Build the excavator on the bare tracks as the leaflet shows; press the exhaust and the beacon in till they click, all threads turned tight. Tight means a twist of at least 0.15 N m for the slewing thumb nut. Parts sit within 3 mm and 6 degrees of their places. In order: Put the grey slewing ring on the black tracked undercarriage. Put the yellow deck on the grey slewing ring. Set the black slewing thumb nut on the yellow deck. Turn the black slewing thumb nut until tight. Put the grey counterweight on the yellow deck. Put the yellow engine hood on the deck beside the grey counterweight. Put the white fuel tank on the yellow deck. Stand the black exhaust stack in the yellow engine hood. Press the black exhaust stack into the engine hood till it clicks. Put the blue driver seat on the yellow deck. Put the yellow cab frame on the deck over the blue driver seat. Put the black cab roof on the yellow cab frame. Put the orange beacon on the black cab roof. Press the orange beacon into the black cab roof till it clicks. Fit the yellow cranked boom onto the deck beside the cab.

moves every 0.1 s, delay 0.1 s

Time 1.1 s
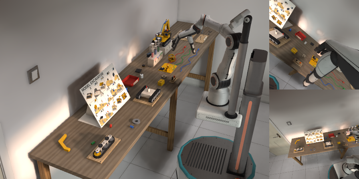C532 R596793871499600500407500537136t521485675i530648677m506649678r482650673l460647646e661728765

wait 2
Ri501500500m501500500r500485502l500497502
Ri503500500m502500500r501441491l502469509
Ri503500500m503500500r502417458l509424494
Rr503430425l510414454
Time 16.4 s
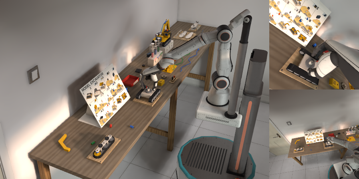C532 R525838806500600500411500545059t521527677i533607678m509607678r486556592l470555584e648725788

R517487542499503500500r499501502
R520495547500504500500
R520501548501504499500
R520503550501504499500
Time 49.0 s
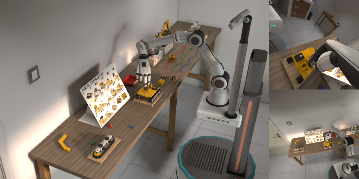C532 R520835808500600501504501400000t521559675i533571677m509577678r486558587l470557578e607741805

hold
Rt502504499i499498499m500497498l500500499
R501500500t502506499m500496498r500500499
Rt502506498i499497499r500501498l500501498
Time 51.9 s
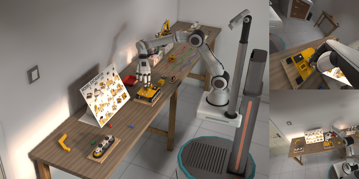C532 R520834808500600500504500400000t520555676i533572677m509579678r486558587l470557579e607740805

R501486501t501486501i500518501m500512500r500498504l500499503
R501491500t501485501i500518501m500514500r500498504l501498504
Rt501491500i500511500r500500503l500500502
R501499500r500500503l501500502
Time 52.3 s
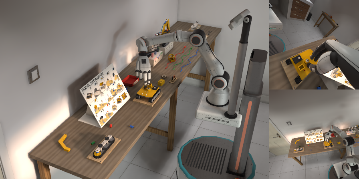C532 R520829808500600500504500400023t521544677i533587678m509589678r486557590l469556581e608739805

Rl500500502
R501499500500501500500i500501500
R500500501500508500500
R500500501500515501500
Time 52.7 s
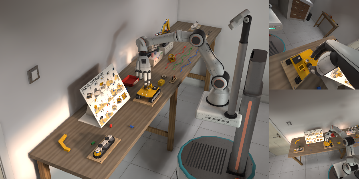C532 R520828808500600500503500400036t521538677i533595678m509596678r486557594l470555584e608739805

R501500501500518501500
R501500501500519501500
R500501501500519501500
R500500501500519501500
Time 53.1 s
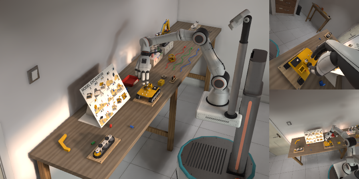C532 R520829808500600500479500402037t521537677i533596678m509596678r486557594l469555585e614736804

R500500501500519501500
R501500501500519501500
R501500501500519501500
R501500501501519501500
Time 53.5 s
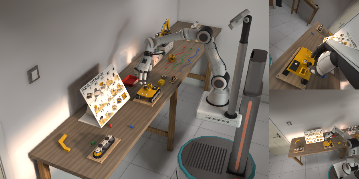C532 R519829808501600500452500412037t521537677i533596678m509596678r486557594l469555585e621732802

R501500501501519501500
R500499500500518501500
R500499500500519502500
R501500501501519501500
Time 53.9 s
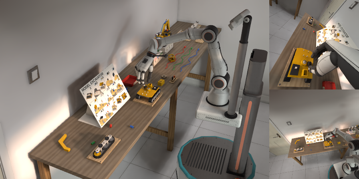C532 R519830809501600500429500430037t521537677i533596678m509596678r486557594l469555585e628729798

R501500501501518501500
R500500500500518501500
R500500500500518501500
R500500501501519501500
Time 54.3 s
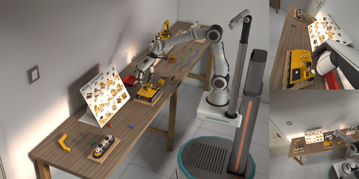C532 R518830809501600499412500452037t521537677i533596678m509596678r486557594l469555585e635727795

R500499501501519501500
R500499500501518501500
R500500500501518501500
R500500500501518501500
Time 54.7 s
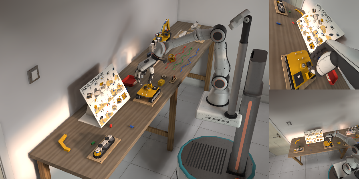C532 R518830810500600500402500480037t521537677i533596678m509596678r486557594l469555585e641726792

R500499501501518500500
R500500501500518500500
R500500500500518501500
R500500500501517500500
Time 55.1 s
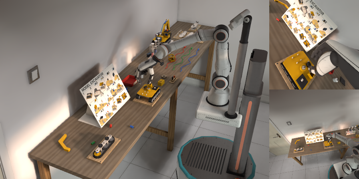C532 R518831810500600499400500508037t521537677i533596678m509596678r486557594l469555585e644725790

R500500500501517500500
R499500501501518500500
R500500501500518500500
R499500501500518500500
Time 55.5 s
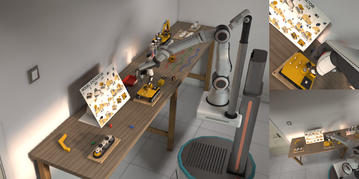C532 R517831810500600500406500534037t521537677i533596678m509596678r486557594l469555585e645725789

R499500502501518500500
R499500502501519500500
R500500501501519500500
R500501502500519500500
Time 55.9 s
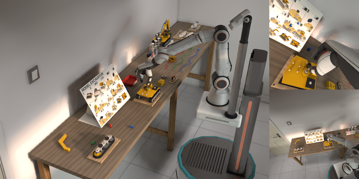C532 R517831810499600500419500559037t521537677i533596678m509596678r486557594l469555585e642726789

R500500501500512499500
R500500501500505499500
hold
hold
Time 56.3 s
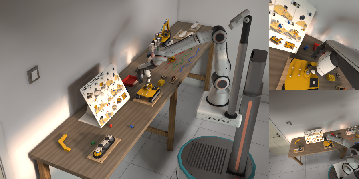C532 R516831811500600500431500573037t521537677i533596678m509596678r486557594l469555585e639726788

R502502502
R502504503
R502505502
R501504501
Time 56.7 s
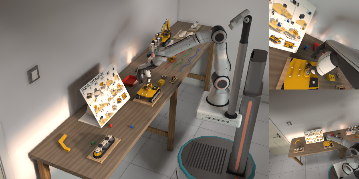C532 R517833811500600500431500573037t521537677i533596678m509596678r486557594l469555585e638726788

R501503500
R501502500
R500502501
R499503503
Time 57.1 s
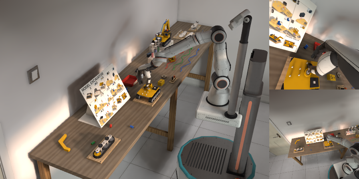C532 R517834812500600500431500573037t521537677i533596678m509596678r486557594l469555585e638726788

R499503503
R499503502
hold
hold
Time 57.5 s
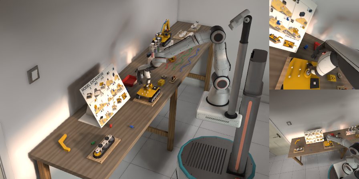C532 R516835812500600500431500573038t521536677i533596678m509596678r486557594l469555585e637727788

R501502501501500500500
Rt501503499
hold
Rt500502500i500498500m499496500
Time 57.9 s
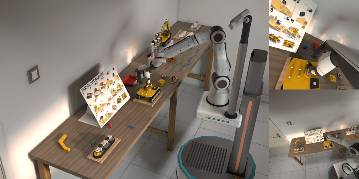C532 R516835812500600500431500573039t521535677i533596678m509596678r486557594l469555585e636727788

R502499500t500503500i500499500m499498499
R502496499t501507499i500498500m500497499r499501498l501501498
R502491499r500501496l501501497
R501488500500500500500t500506499i500497499m500497499r500500496l501501497
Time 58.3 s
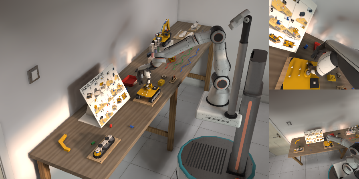C532 R516835812500600500431500573035t521537677i533594678m509593678r486557594l469555585e637727788

R501492500498503497500t500504499i500497499m500497499r500500496l500501497
R502499501495507493500t499498501i500499500m500500501r500500503l500499503
R501502501494508491500t500499500m500500501l500499503
R500501500494508491500t500507498i500497499m500497499r500501500l501500500
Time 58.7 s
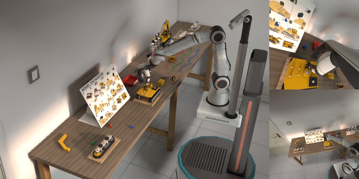C532 R517832812505600497435506576026t522544675i533591677m509590677r486557590l470556581e636727788

R501501500494508492500t500501500i500501500m500499500r500500501l500500501
R501502501493508492500t500505499i500498499m500497499r500500499l500500499
R501503502493508492500t501508498i499496499m500496498r500500496l500501497
R501503502493508493500t500496501i500502500m500502500r500500501l500500501
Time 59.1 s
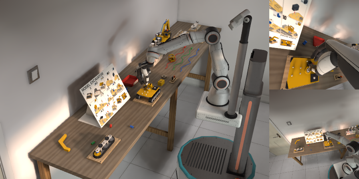C532 R517833811515598487445519581023t522546675i533591677m509589677r486557592l470556583e627729789

R501501501496505496500i501502502m500505502
Rt499491503i501503502m500505502l500500503
R501499500l501500501
hold
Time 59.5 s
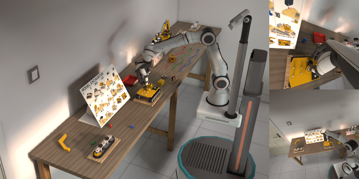C532 R518834811522595478455530584028t521543676i534592678m509591678r486557593l469556584e622731790

R501500500
R501503499
R501507499
R502509499
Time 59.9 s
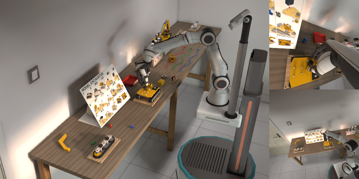C532 R518835810522595478454530584029t521541677i534591678m509592678r486557593l470556584e622731790

R502509500
R501505500
hold
hold
